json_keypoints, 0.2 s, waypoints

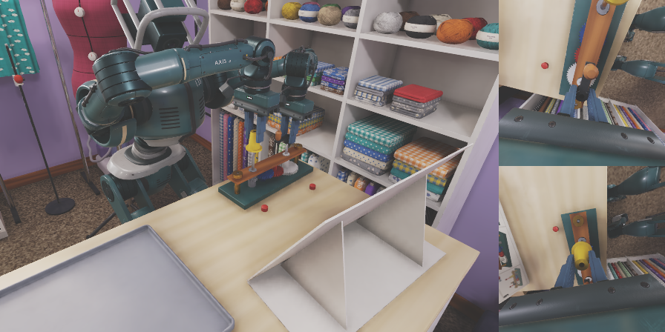R 402 -9 173, 1 0 -100, -100 6 -1, 26. L 421 132 126, -1 -2 -100, -99 10 1, 21. Base. Camera 843 -606 520, -52 69 -51, 78 62 4
{"right": {"points": [400.9, -9.1, 293.3, 424.8, -10.2, 173.5, 379.3, -7.3, 173.1]}, "left": {"points": [422.2, 133.8, 246.0, 400.7, 133.9, 126.2, 441.3, 129.6, 125.9]}, "base": [0.0, 0.0, 0.000]}

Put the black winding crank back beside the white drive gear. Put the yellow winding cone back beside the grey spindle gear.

{"right": {"points": [401.0, -9.1, 285.3, 412.2, -9.4, 165.4, 391.9, -8.1, 165.2]}, "left": {"points": [422.0, 133.9, 238.0, 411.0, 132.8, 118.1, 430.9, 130.7, 118.0]}}
